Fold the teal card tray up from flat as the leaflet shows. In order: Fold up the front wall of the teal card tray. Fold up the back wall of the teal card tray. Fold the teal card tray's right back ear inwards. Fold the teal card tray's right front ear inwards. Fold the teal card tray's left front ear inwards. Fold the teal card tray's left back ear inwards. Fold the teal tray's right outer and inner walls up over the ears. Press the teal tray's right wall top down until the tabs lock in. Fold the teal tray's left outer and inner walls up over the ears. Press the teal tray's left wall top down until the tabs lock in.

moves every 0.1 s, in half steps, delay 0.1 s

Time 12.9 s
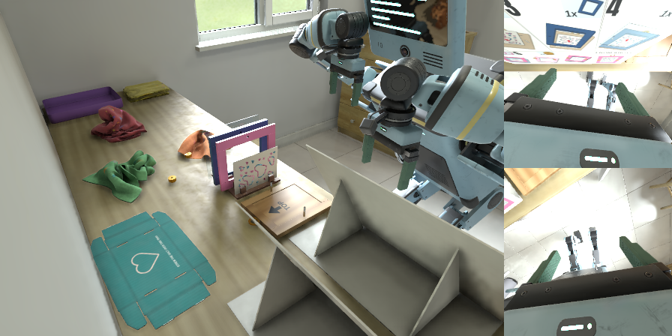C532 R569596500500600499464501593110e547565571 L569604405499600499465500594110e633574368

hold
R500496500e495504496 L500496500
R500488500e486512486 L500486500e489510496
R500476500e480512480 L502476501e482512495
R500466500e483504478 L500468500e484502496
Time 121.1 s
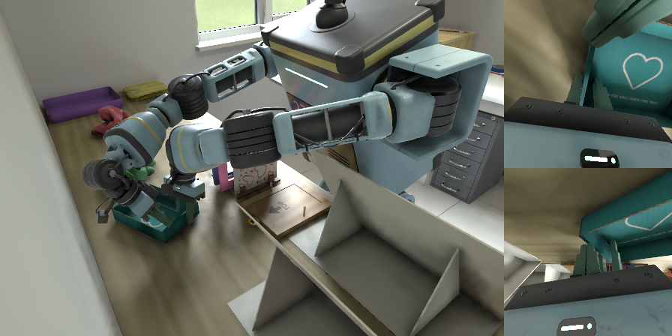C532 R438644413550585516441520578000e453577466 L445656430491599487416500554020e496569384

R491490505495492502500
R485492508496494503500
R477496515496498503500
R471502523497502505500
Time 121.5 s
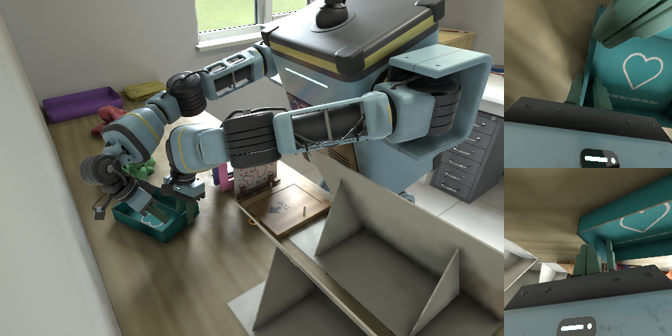C532 R435642415547587515438521575000e451576468 L445656430491599487416500554020e496569384

R464506531496504507500
R459506538496506507500
R455508540496504509500
R457510541494502513500
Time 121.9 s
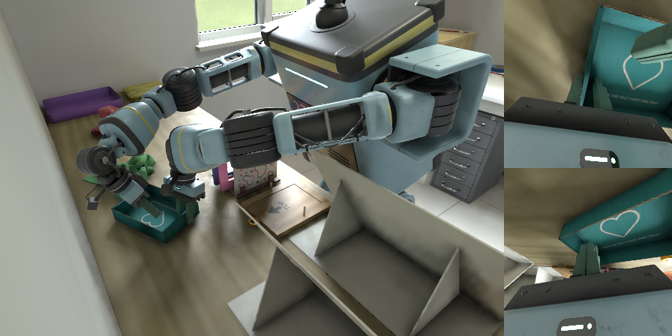C532 R425644423542590510439519577000e447575477 L445656430491599487416500554020e496569384

R462514546493500519500
R465516552492496525500
R472520553491494531500e476474589
R477524551490494533500e482474582
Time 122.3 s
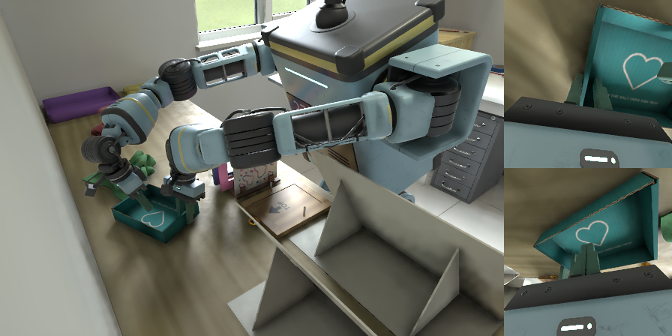C532 R418647434522597505433511574000e441571494 L445656430491599487416500554020e496569384

R486524542492494530500
R493526532494496526500
R497526525496498522500
R500524518496500516500
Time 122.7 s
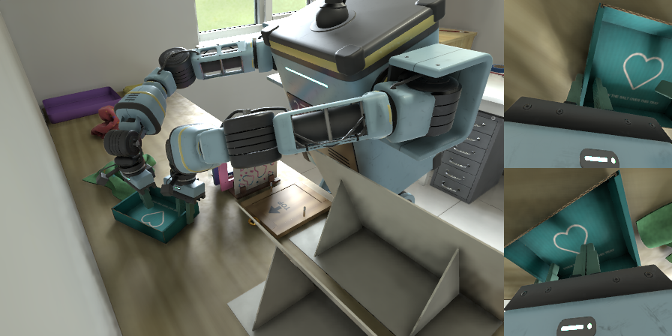C532 R417652441505600501430503572000e439568506 L445656430491599487416500554020e496569384

R501524512497500510500
R501524507499500506500
R503524504
R501520503
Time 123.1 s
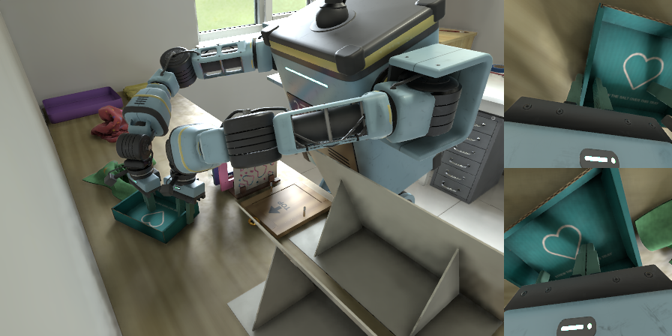C532 R417657442500600500430500572000e439569508 L445656430491599487416500554020e496569384

R502520501
R502524501
hold
R501526503
hold
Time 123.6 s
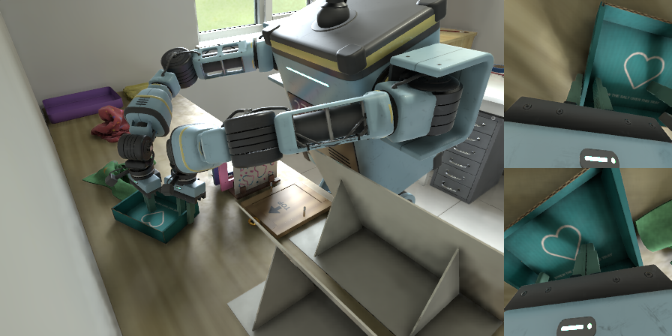C532 R417657442499600500430500572000e440569508 L445656430491599487416500554020e496569384

hold
hold
hold
L495498497
L493498496
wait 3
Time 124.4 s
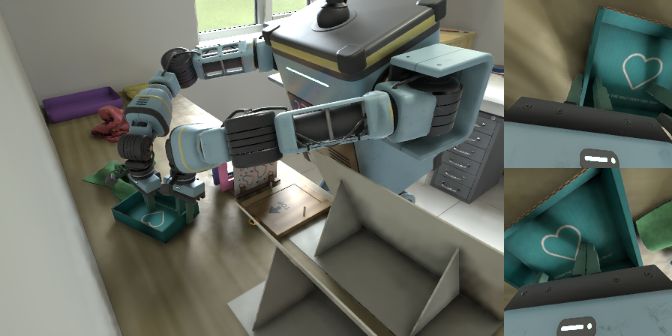C532 R417657442499600500430500572000e439569509 L445656430491599487416500554020e496569384

L499500497499498497500
L501500494497498496500
L504502493496500494500
L506502492496500494500
L506502492
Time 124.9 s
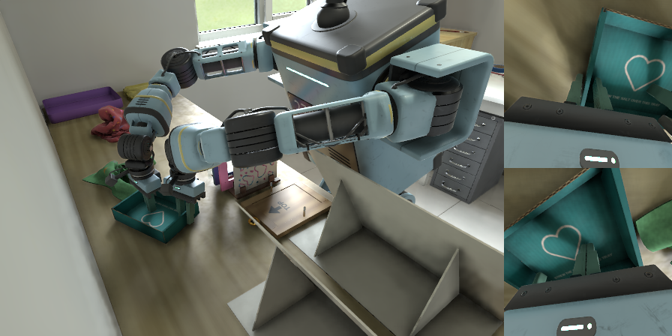C532 R417657442499600500430500572000e439569509 L446656429495599485415504553020e496570385

L504500491
L504500493
L503500495
L503500495
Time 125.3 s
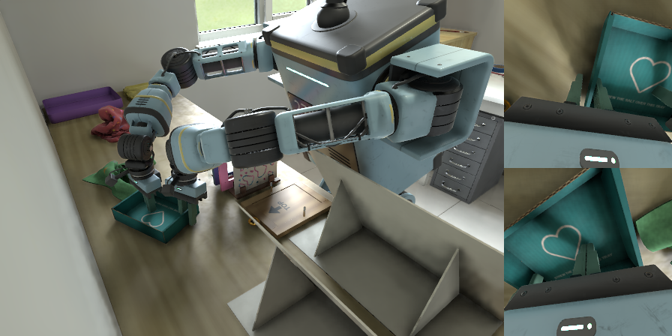C532 R417657442500600500430500572000e439569509 L448655427495599485415504553021e496569383

hold
L502496496
L502492496
L502490496
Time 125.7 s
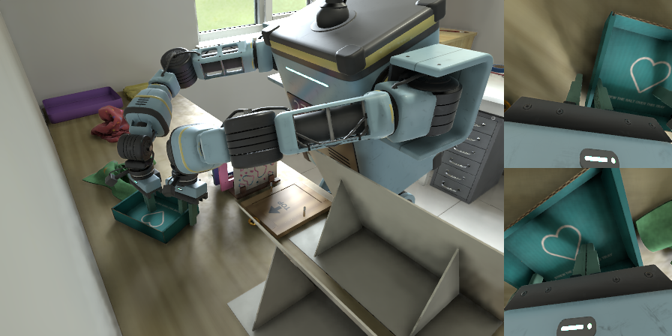C532 R417657442500600500431500572000e439569509 L448655427495599485415503553021e496568382

R501526503 L502486496
L502486496499500497497
hold
L503492499
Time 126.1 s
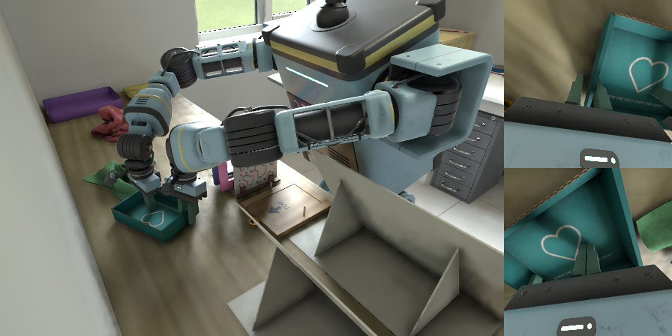C532 R417656442500600499431501572000e439569509 L448654427495599485415504553019e496568382

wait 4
L503496499
L503498499
L503502499
L502504501
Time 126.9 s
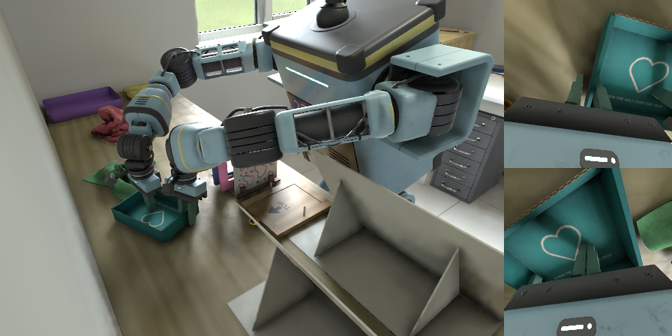C532 R417657442500600499431501572000e439569509 L448655427495599485415504553019e496568382

L500502500
R500524504 L496498503500500500503
R500520504 L493496505
R498512504 L488494507502500501500
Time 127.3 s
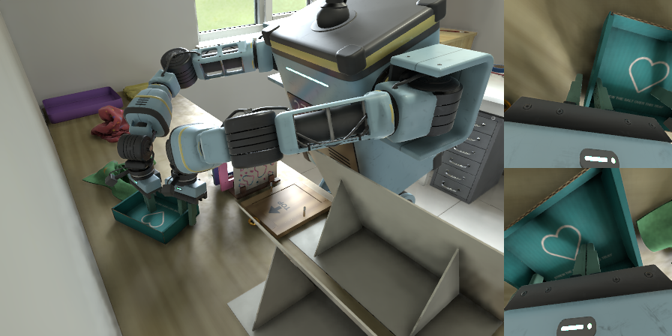C532 R417657442500600499431500572000e440570508 L447655428494599485415503553022e496568383

R498496504 L489492504503500504500
R496478503 L495482502
R496456500 L499468502
R497448501 L501460503502502501505
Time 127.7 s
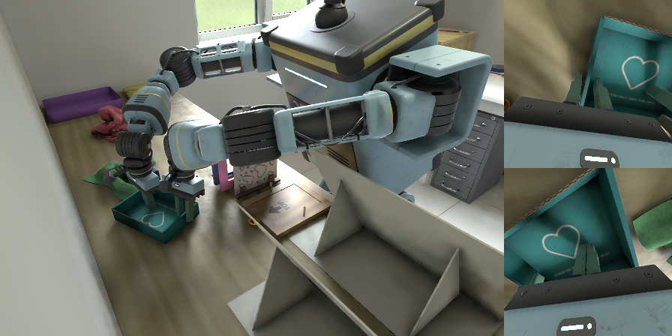C532 R416652442500600500430500572000e439567510 L446650428493599486415501553022e496566382

R496450503 L500458500
R495452502500500500512 L501456498502500501507
R491452505e499472511 L505454494
R488450510501500498529e500470513 L510450489502500501511
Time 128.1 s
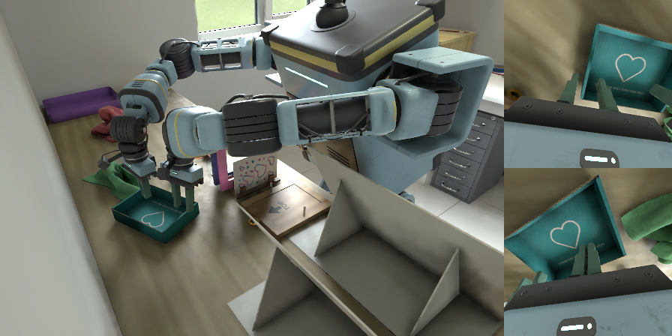C532 R415641443500600500431500572012e439561512 L446640428492599487416500554034e497559378

R486446515499500497500e501472516 L514448485504500502500
R485444517497500496525 L517446479504500500510
R485448517 L518450478504500500500
R485456517499500497514 L519456480504500500505
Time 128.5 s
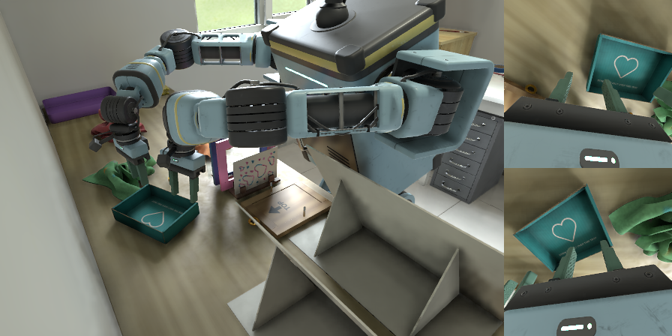C532 R412629447501600499431502572051e439555517 L450629424491599490416498554055e499551370

R488466514 L514468485
R491478509499500497500 L510478489
R496492504
L501498498
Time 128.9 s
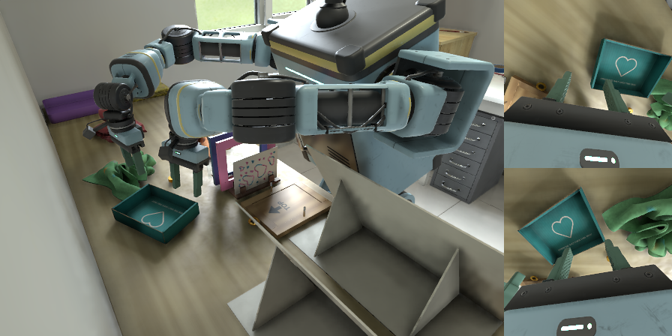C532 R410623449503600498430504572060e440553519 L452623421491599491416497554060e501548366

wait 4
R500500500 L503502499
hold
hold
hold
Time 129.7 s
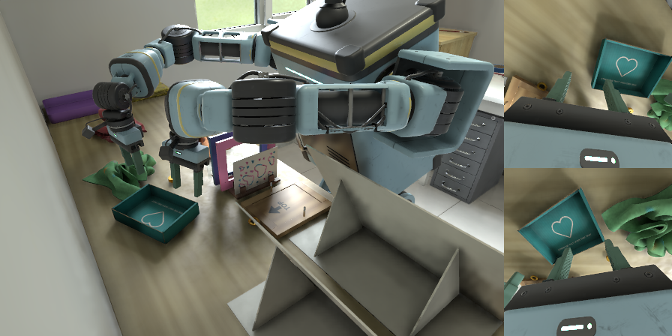C532 R410623449503600498430504572060e440553519 L452624421491599491416497554060e501548366

hold
hold
hold
hold
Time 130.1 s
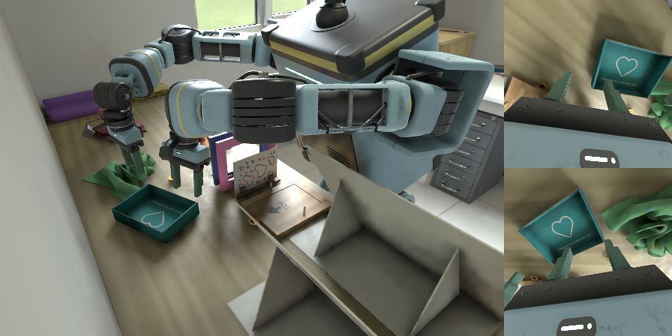C532 R410623449503600498431504572060e440553519 L452624421491599491416497554060e501548366

hold
hold
hold
hold
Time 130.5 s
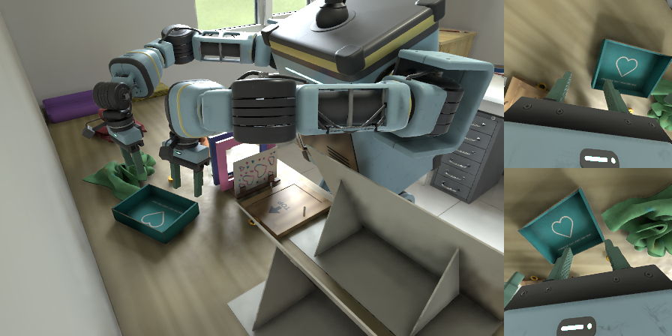C532 R410623449503600498431504572060e440553519 L452624421491599491416497554060e501548366

done
